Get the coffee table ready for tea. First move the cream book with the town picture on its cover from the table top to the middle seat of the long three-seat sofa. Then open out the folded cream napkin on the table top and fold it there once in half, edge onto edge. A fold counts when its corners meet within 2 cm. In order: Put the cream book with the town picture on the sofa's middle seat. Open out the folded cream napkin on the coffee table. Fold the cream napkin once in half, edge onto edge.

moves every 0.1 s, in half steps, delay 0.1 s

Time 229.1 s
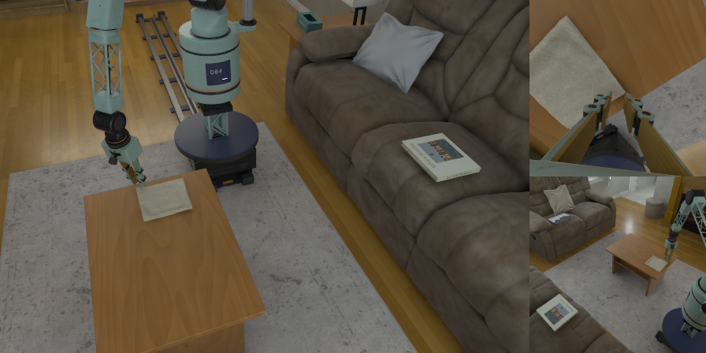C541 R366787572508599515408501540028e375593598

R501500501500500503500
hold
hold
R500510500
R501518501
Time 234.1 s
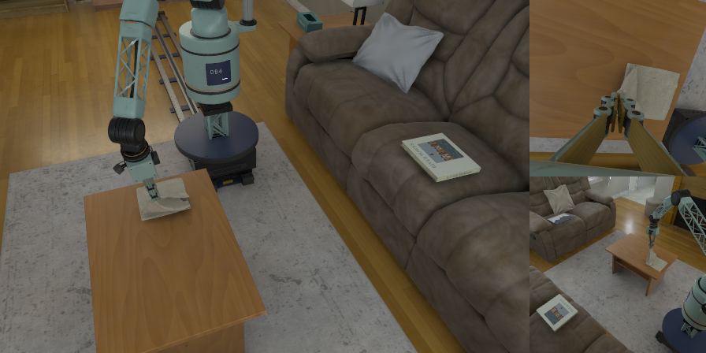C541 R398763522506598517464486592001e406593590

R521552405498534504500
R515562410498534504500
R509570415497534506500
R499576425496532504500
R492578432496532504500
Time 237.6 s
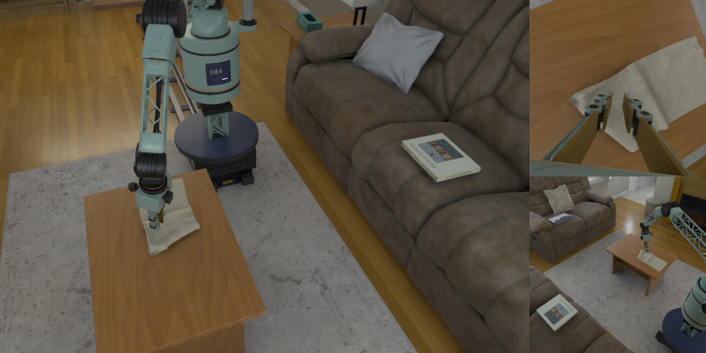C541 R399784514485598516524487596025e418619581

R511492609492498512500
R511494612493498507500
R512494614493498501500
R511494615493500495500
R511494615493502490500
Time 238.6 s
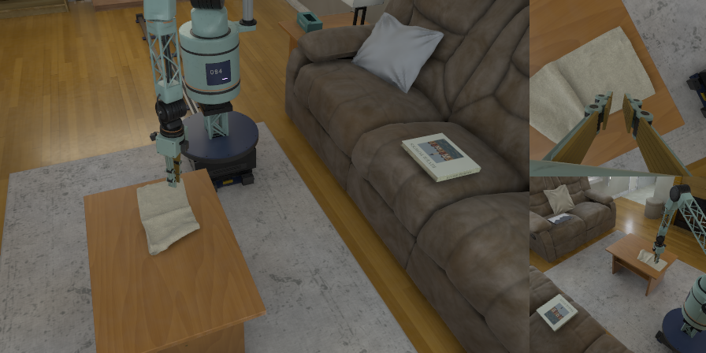C541 R406781569493600497528505596025e416581593

R509534595500518473500
R509536578501514477500
R508526550501510483500
R503516524
hold
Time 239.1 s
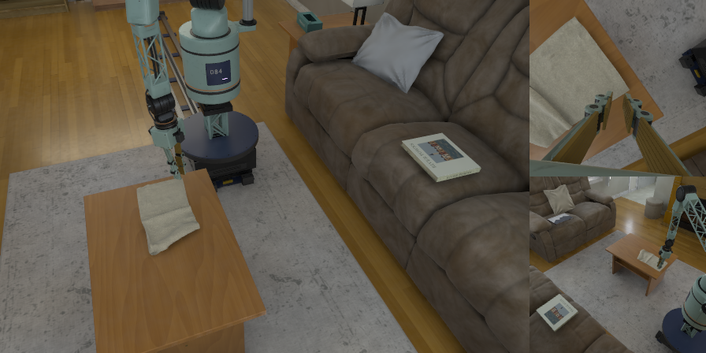C541 R407786585510599494540501591025e401584595

hold
R500504503
hold
hold
hold
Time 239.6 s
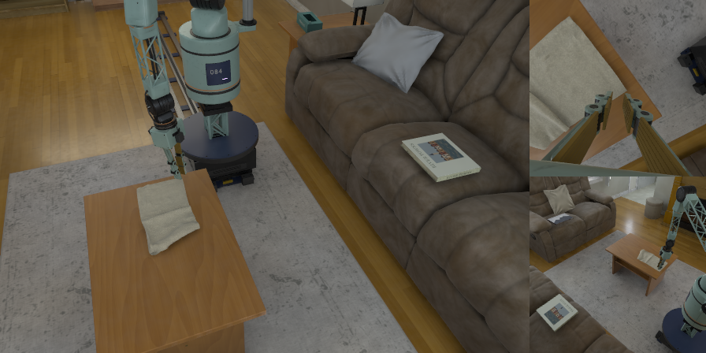C541 R407787586511599495540500591025e399585594

R501510501
R500520503
R498530504
R498532504
R500530503
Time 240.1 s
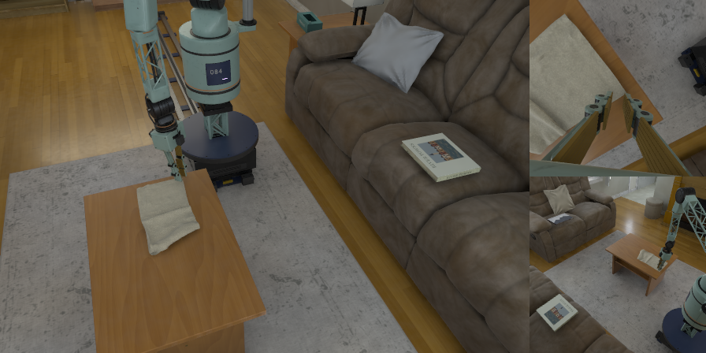C541 R407791587511599495540500591024e399588593

R500524500
hold
hold
hold
hold
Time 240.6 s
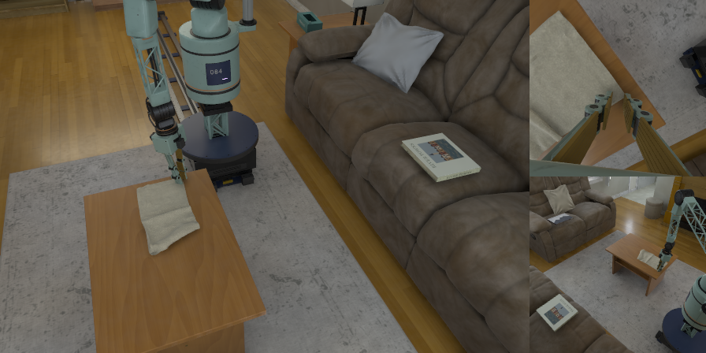C541 R407795587511599495541500591025e398593591

hold
R500504500
R500504500500500500490
R500504500500500500490
R500502500500500500490
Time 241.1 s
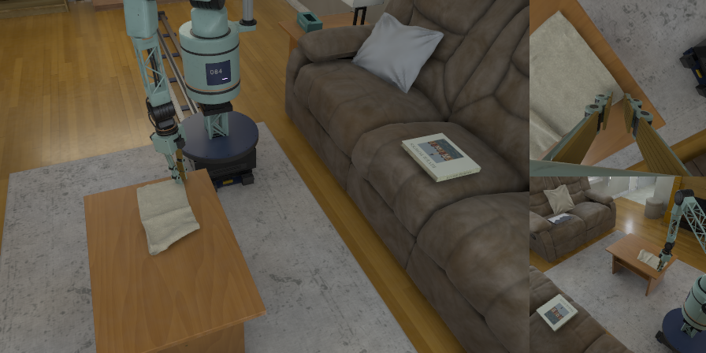C541 R407795587510599495541500591020e398593591

R500502500500500500493
R501502501500500500493
R500500500500500500495
R500500500
hold
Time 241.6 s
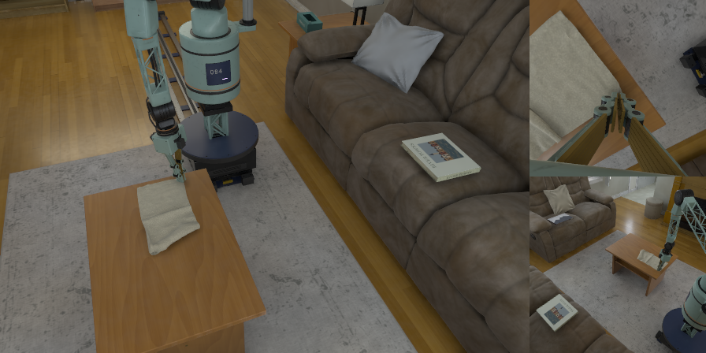C541 R407795587510599495541501591002e399593591

hold
hold
hold
hold
hold
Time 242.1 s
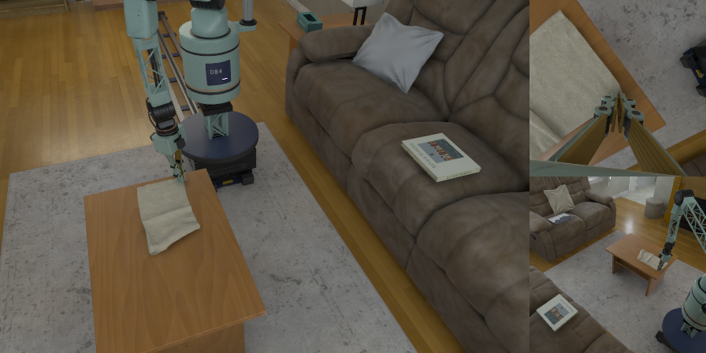C541 R407795587510599495541500591001e399593591

hold
R501500501
hold
hold
hold
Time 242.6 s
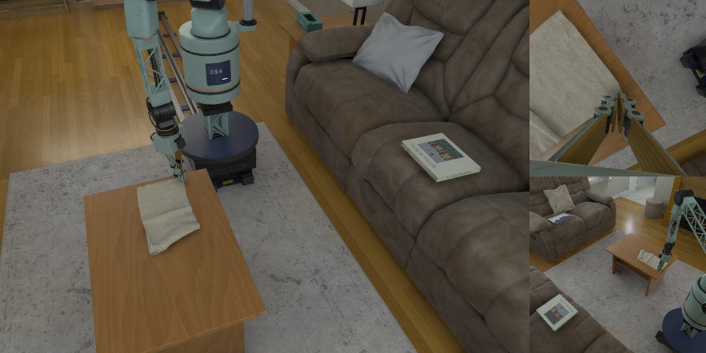C541 R408795587510599495541500591001e399593591

R500490500
R500480500
R500474500
R500476500
hold
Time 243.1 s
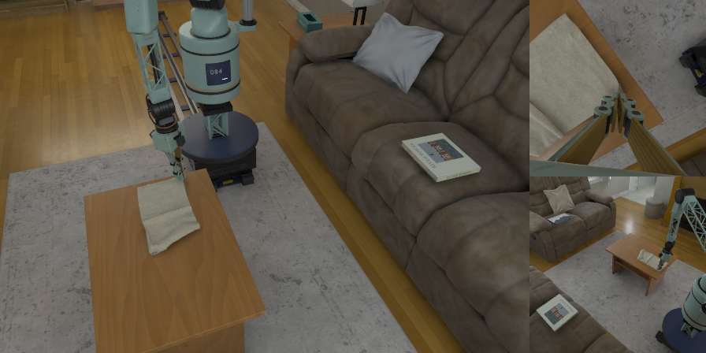C541 R407791587510599495541501591001e399590592

hold
hold
R500498500
hold
hold
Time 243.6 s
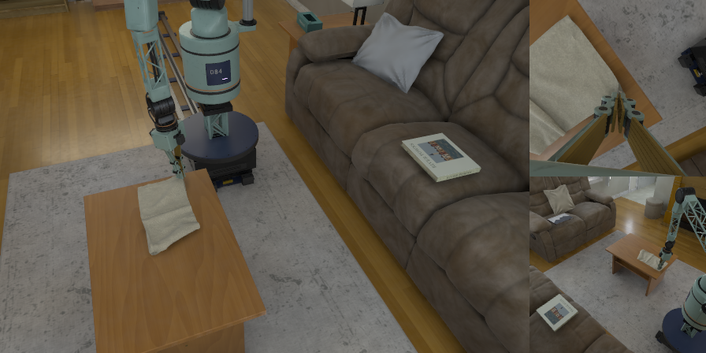C541 R407790587510599495541500591001e399588593

hold
R497488497
R493474493
R491464490
R491468490
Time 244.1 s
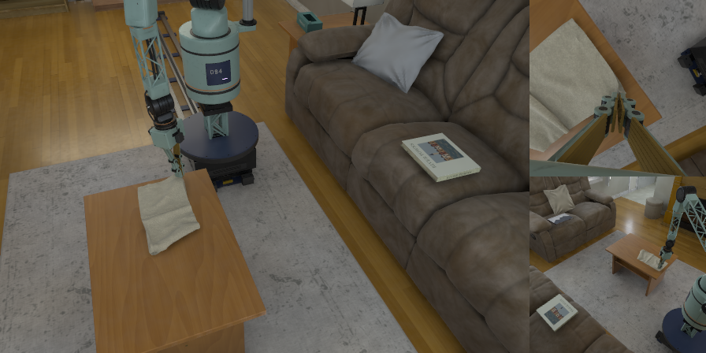C541 R407786586510599495541501591001e399585594

R495482494
hold
R500500500
hold
hold
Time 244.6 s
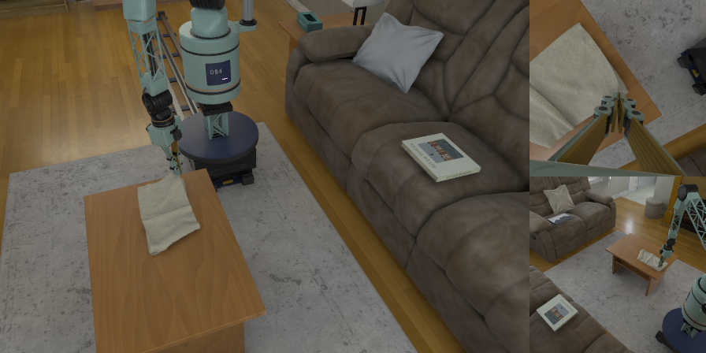C541 R406783585510599495541500591001e398581596

R502486493500502503500
R501468483500504508500
R491442467499510514500
R479430454499516520500
R460426442501524521500
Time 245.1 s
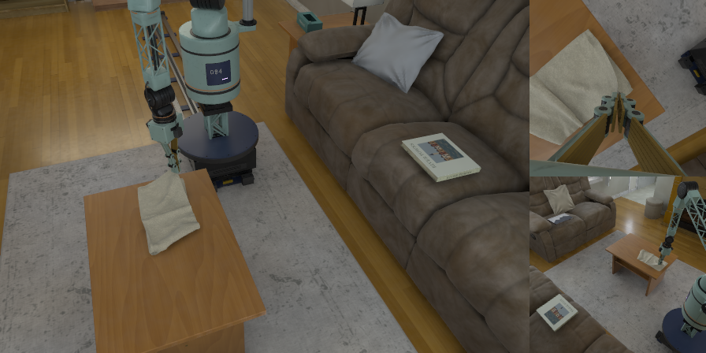C541 R404775580504600494545504589001e403575598

R446436438502530520500
R428446436501536516500
R422458439502538511500
R416472441502538509500
R416480447504538504500
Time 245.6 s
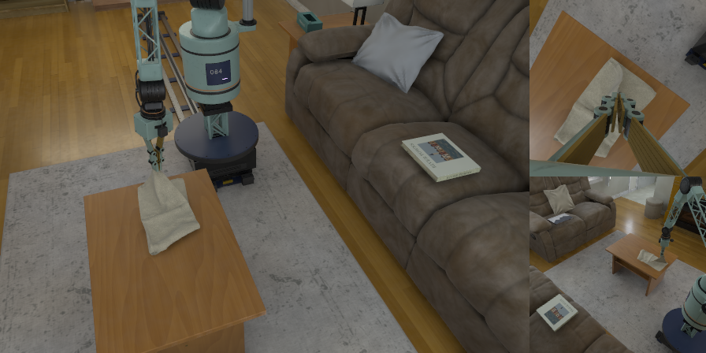C541 R388761566490599497568509573001e405565604

R416490455503538500500
R415498458503538497500
R418506464502538496500
R421510467502536493500
R423516473499536490500
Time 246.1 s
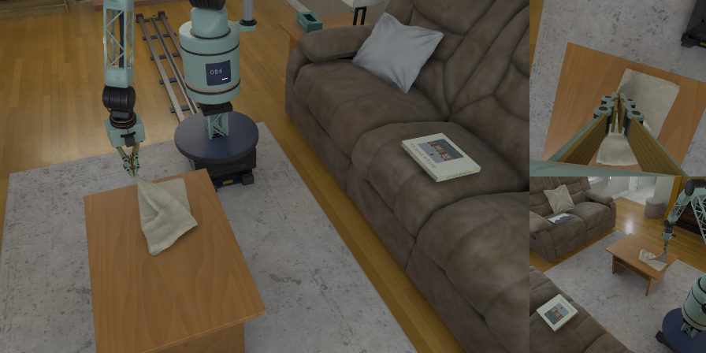C541 R368760555493600505588504546001e391570604

R423520476499536487500
R425522477499534484500
R429526479498534483500
R431532482497532481500
R433534486495532480500
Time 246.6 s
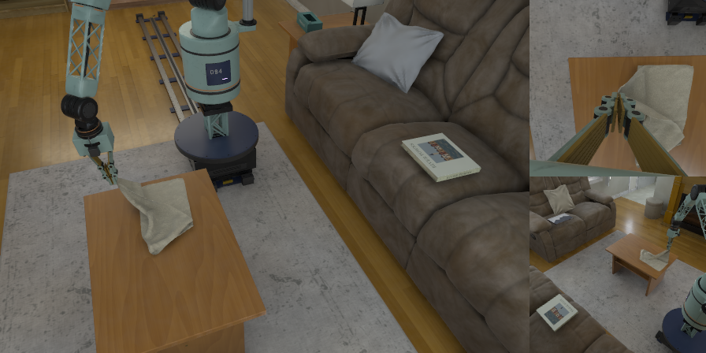C541 R349765549509599506598490517001e371583605

R435538489495530477500
R438540492494530476500
R441546495493530474500
R445548499491530473500
R449550504491530473500
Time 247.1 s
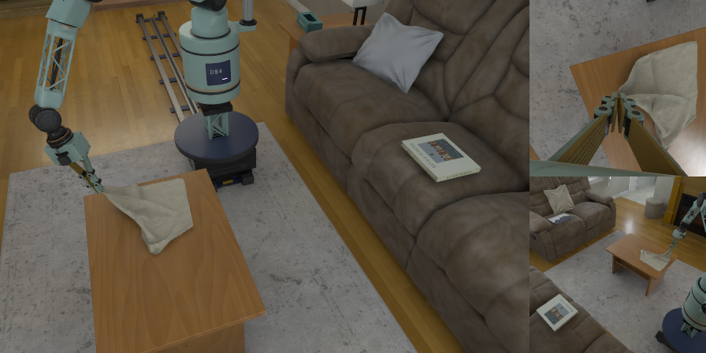C541 R333775547530595499595470491001e350600609

R452550506490528474500
R454550512488528473500
R458550517487528471500
R462550521487526471500
R466546523490524474500
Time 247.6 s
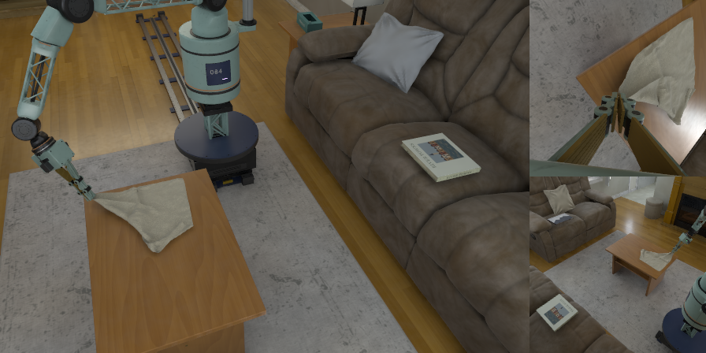C541 R321788550550585483581448473001e329621617

R475536520491520481500
R484522515493514487500
R494510508495508494500
R497504503
hold
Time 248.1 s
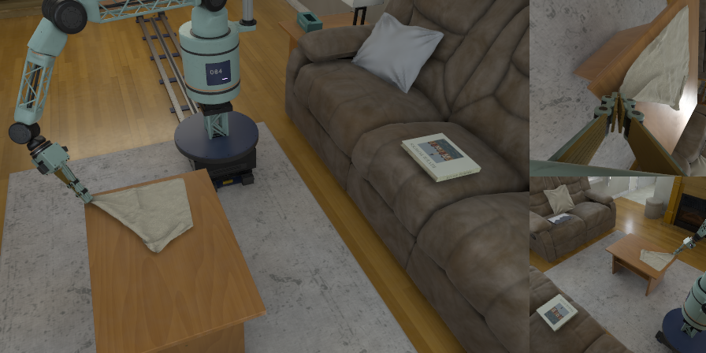C541 R316794553558577472569436467001e317634626

R501502499500500500500
hold
hold
hold
hold
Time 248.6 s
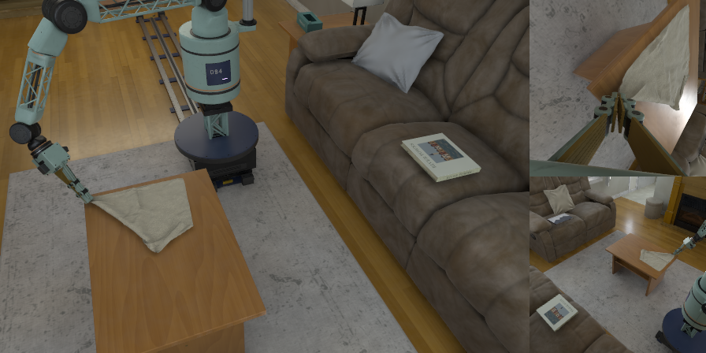C541 R316794553557577472569436467001e317634626

hold
R500496500501500499523
R500492500
R500490500500500500500
R499488501
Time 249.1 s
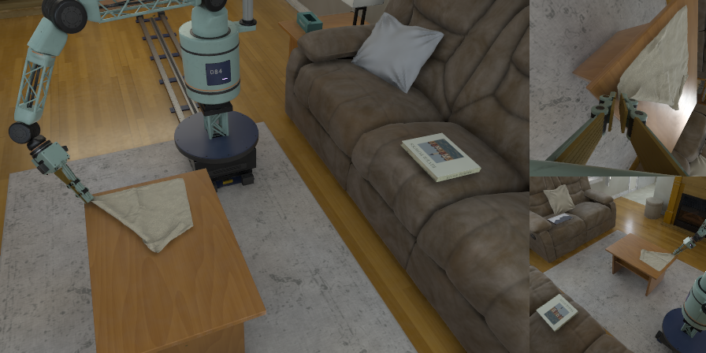C541 R316793553558577472569436467016e317633626

R493480504
R488470505
R500464506500494503500
R521466502501486507500
R557476494502478514500
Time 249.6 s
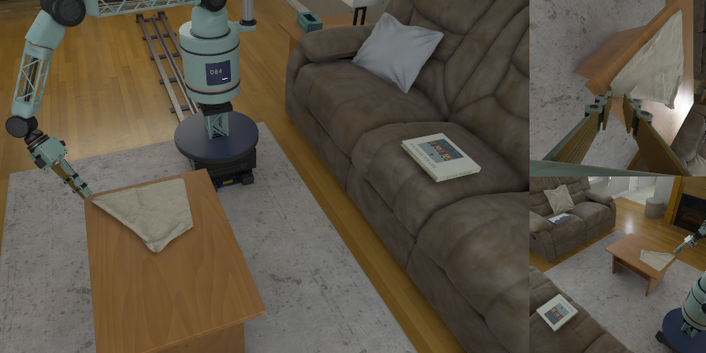C541 R315787554557578473571437469024e317627627

R583484486503472521500
R598490483505468523500
R598490483505468523500
R598490483505468523500
R598488483503466521500
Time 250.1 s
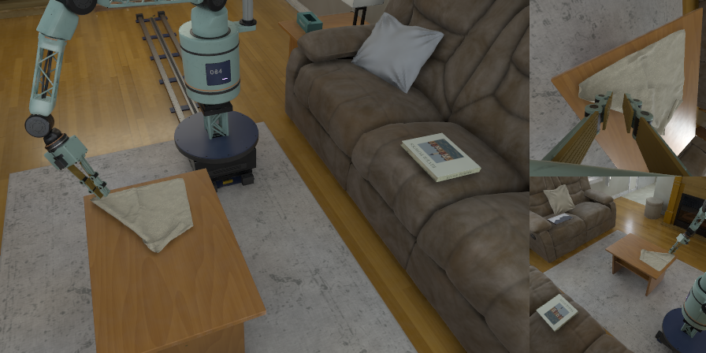C541 R337783551547587487586451487024e334612615

R597488481503466521500
R598492483503468521500
R598490483503470521500
R597490484505468523500
R596488483505468523500
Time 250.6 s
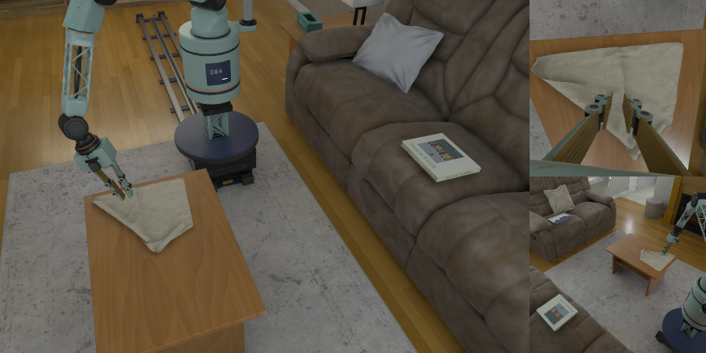C541 R362781546531595500594469512024e360600602

R598490483503468521500
R597492481503470521500
R594490484503470521500
R580494486502468523500
R567498490502470523500
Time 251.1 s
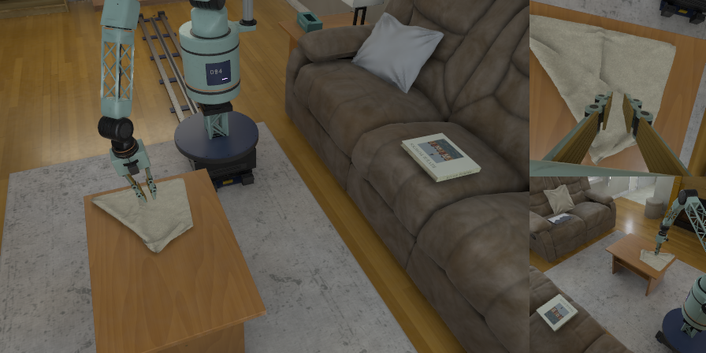C541 R387778542511599508592487538024e390593593

R573510487502474520500
R581522485504478516500
R568528489502482511500
R543522493500486508500
R520512498
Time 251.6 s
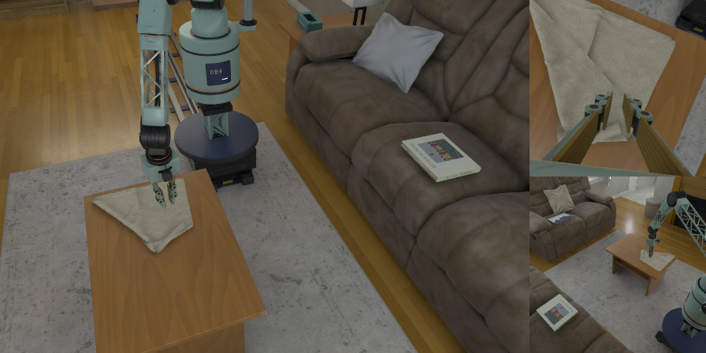C541 R404782539494599511583499556024e414595588

R507504499499498501500
hold
hold
R500500497501492499504
R503502494500480497500
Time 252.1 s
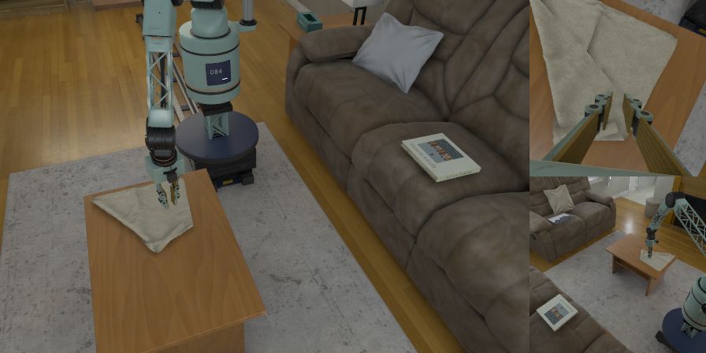C541 R406783538492599510581501558024e418596587

R506504489500462497500
R511504485500446497500
R513504482502436496500
R513504482500434494500
R511504482500434494500
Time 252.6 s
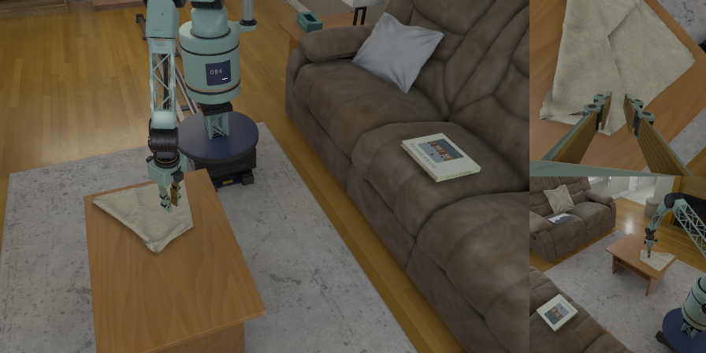C541 R408784535492599508550498587028e419597586

R512504481500434494500
R512506481500434494500
R513506482500434494500
R513506482499434496500
R513504482499434496500
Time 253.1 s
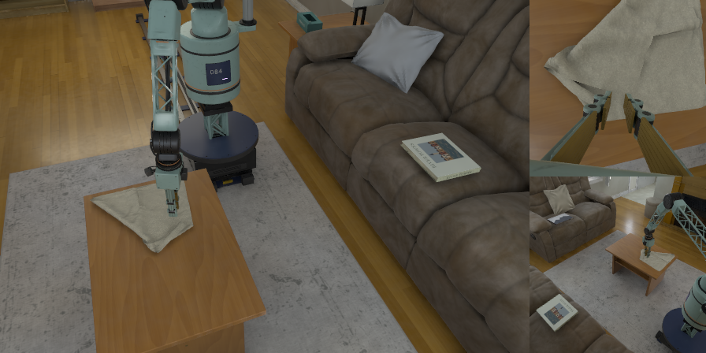C541 R411785530493600504492496600028e421598586

R512506481500434494500
R512506481500434494500
R512506481500432494500
R513504482499432493500
R512504484499436493500
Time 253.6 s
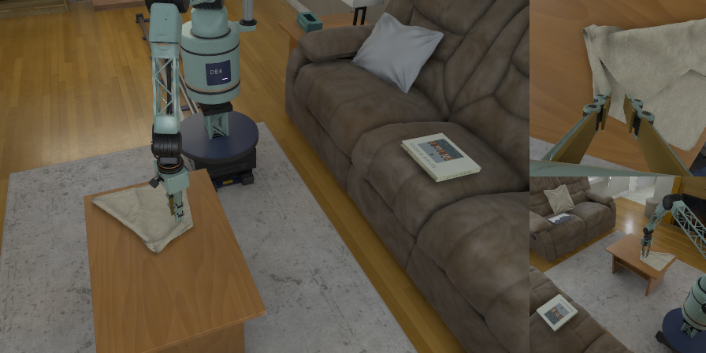C541 R414786525496600501437497577028e422601585

R511504482500440494500
R509502486500454497500
R506502492500470497500
R503502497499486499500
hold
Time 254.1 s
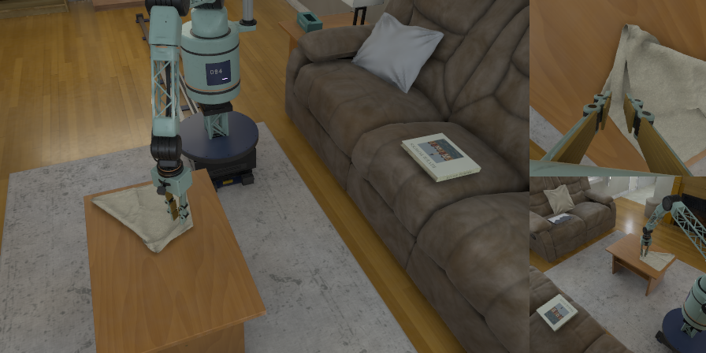C541 R417787522499600501411499546028e421603584

hold
hold
R500512500
R499524501
R499534501
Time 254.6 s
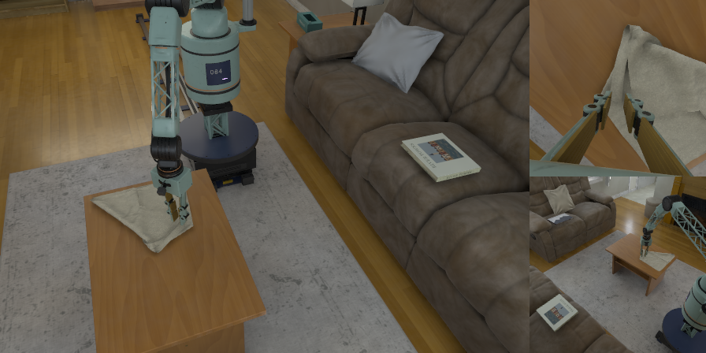C541 R417789522499600500411499545028e421603584

R499530499
R500518497
hold
hold
hold
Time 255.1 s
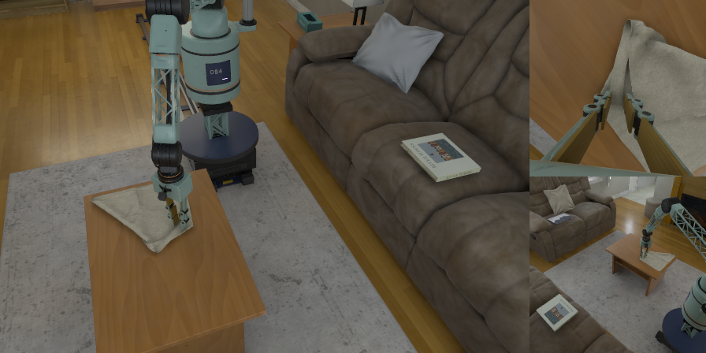C541 R416794522499600500411499545028e421609583

R499500501500500500472
hold
R500500500
hold
hold
